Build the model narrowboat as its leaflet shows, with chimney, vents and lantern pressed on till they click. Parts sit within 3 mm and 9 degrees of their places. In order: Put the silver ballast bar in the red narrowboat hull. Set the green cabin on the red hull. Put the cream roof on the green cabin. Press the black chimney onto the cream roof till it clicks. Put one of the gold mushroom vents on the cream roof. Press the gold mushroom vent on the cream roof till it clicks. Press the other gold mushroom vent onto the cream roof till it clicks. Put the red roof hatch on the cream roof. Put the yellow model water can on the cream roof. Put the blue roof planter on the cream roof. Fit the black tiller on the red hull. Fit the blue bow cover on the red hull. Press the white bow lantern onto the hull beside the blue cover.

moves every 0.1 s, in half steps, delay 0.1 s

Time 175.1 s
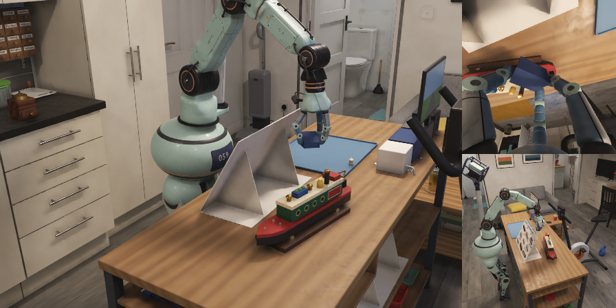C521 R562625594506600492600494501040t500448647i513509650m487509650e508522658

R451512389500558496500
R451514391500558496500
R451516391500556496500
R451516393500550496500
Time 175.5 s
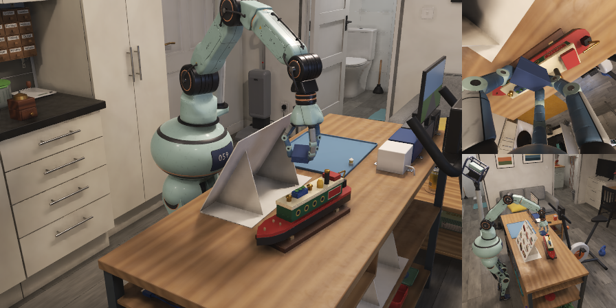C521 R553627573505599491593492463040t500448647i513509650m487509650e507529647

R447518392498546496500
R445522396498538498500
R444524398500532498500
R452528411502522498500
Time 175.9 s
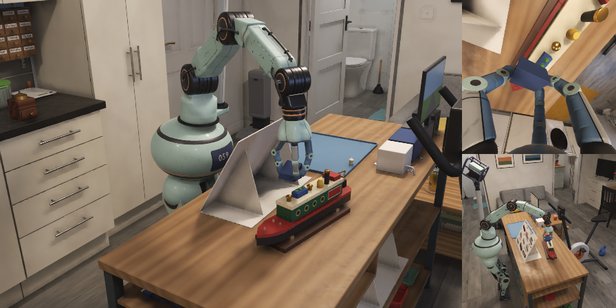C521 R541631549505599490575490435040t500448647i513509650m487509650e504542633

R459530427504512500500
R467532446506506502500
R479536461506504502500
R488548475504502502500
